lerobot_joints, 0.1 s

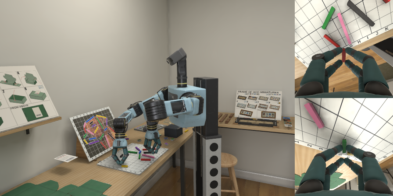R joints 67 6 -82 78 -112 73 84, 474 99 35, 7 28 -96, -97 25 0, 5, tips 19 -9 131, 19 12 132, -19 7 130, -19 -6 130. L joints 96 34 -111 137 -100 74 -55, 274 78 70, 0 -1 -100, -93 -37 0, 5, tips 18 11 131, 19 -11 130, -19 -11 131, -19 10 131. Torso joints 655. Base. Camera 530 1320 585, -18 -97 -15, -98 19 -4
{"right_j1.pos": 67.0, "right_j2.pos": 6.4, "right_j3.pos": -82.0, "right_j4.pos": 77.7, "right_j5.pos": -112.0, "right_j6.pos": 73.3, "right_j7.pos": 84.1, "right_grip.pos": 4, "right_thumb_x.pos": 18.8, "right_thumb_y.pos": -9.4, "right_thumb_z.pos": 131.1, "right_index_x.pos": 18.6, "right_index_y.pos": 11.8, "right_index_z.pos": 131.5, "right_middle_x.pos": -18.6, "right_middle_y.pos": 6.9, "right_middle_z.pos": 130.1, "right_ring_x.pos": -18.6, "right_ring_y.pos": -6.3, "right_ring_z.pos": 130.2, "left_j1.pos": 95.8, "left_j2.pos": 34.3, "left_j3.pos": -111.0, "left_j4.pos": 137.2, "left_j5.pos": -100.1, "left_j6.pos": 74.2, "left_j7.pos": -54.8, "left_grip.pos": 5, "left_thumb_x.pos": 18.3, "left_thumb_y.pos": 10.5, "left_thumb_z.pos": 130.5, "left_index_x.pos": 18.6, "left_index_y.pos": -10.8, "left_index_z.pos": 130.4, "left_middle_x.pos": -18.6, "left_middle_y.pos": -10.6, "left_middle_z.pos": 130.7, "left_ring_x.pos": -18.6, "left_ring_y.pos": 9.9, "left_ring_z.pos": 130.8, "t1.pos": 654.7, "forward.pos": 0.0, "left.pos": 0.0, "turn_left.pos": 0.0}

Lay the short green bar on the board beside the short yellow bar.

{"right_j1.pos": 66.3, "right_j2.pos": 6.3, "right_j3.pos": -82.4, "right_j4.pos": 77.0, "right_j5.pos": -112.5, "right_j6.pos": 72.5, "right_j7.pos": 83.8, "right_grip.pos": 0, "right_thumb_x.pos": 18.8, "right_thumb_y.pos": -5.5, "right_thumb_z.pos": 129.5, "right_index_x.pos": 18.6, "right_index_y.pos": 5.2, "right_index_z.pos": 129.3, "right_middle_x.pos": -18.6, "right_middle_y.pos": 4.0, "right_middle_z.pos": 128.8, "right_ring_x.pos": -18.6, "right_ring_y.pos": -3.3, "right_ring_z.pos": 128.8, "left_j1.pos": 95.8, "left_j2.pos": 34.3, "left_j3.pos": -111.0, "left_j4.pos": 137.2, "left_j5.pos": -100.1, "left_j6.pos": 74.2, "left_j7.pos": -54.8, "left_grip.pos": 0, "left_thumb_x.pos": 18.3, "left_thumb_y.pos": 7.4, "left_thumb_z.pos": 129.2, "left_index_x.pos": 18.6, "left_index_y.pos": -5.1, "left_index_z.pos": 127.9, "left_middle_x.pos": -18.6, "left_middle_y.pos": -5.7, "left_middle_z.pos": 128.2, "left_ring_x.pos": -18.6, "left_ring_y.pos": 4.8, "left_ring_z.pos": 128.5, "t1.pos": 654.7, "forward.pos": -0.1, "left.pos": -0.1, "turn_left.pos": 0.0}
